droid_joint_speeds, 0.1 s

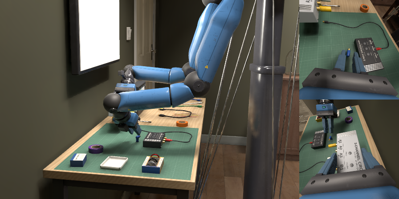R joints 16 9 85 51 -97 89, 507 -155 118, 13 77 -63, 99 -16 0, 75. L joints -1 12 71 44 -103 67, 430 57 55, -33 -66 -67, -89 45 0, 24. Torso joints 713. Base. Camera 348 1521 481, 2 -98 -19, -100 -2 1

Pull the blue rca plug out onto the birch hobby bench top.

[0.00, 0.00, 0.00, 0.00, 0.00, 0.00, 0.31, -0.09, -0.08, -0.12, 0.01, 0.31, -0.06, 0.74, 0.000, 0.000, 0.000, 0.00]
